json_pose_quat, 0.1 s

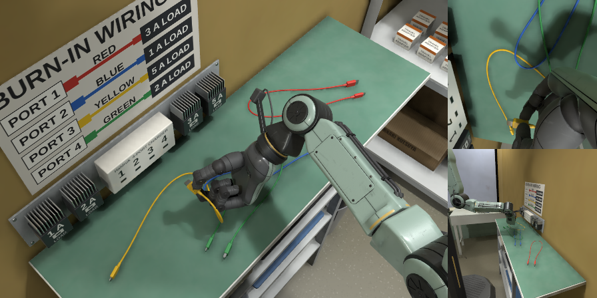R 400 -366 105, 99 11 -11, -12 11 -99, 0, tips 21 45 129, 24 67 131, 8 54 75, -14 52 67. Base. Camera 443 101 928, -12 -55 -82, -98 21 0
{"arm": {"position": [0.400, -0.366, 0.105], "rotation": [0.525, -0.523, 0.528, -0.415], "gripper": 0.000, "thumb": [0.021, 0.045, 0.129], "index": [0.024, 0.067, 0.131], "middle": [0.008, 0.054, 0.075], "ring": [-0.014, 0.052, 0.067]}, "base": [0.000, 0.000, 0.000]}

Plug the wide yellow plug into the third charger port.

{"arm": {"position": [0.399, -0.366, 0.105], "rotation": [0.524, -0.525, 0.528, -0.415], "thumb": [0.024, 0.055, 0.124], "index": [0.027, 0.057, 0.125], "middle": [0.008, 0.054, 0.076]}}
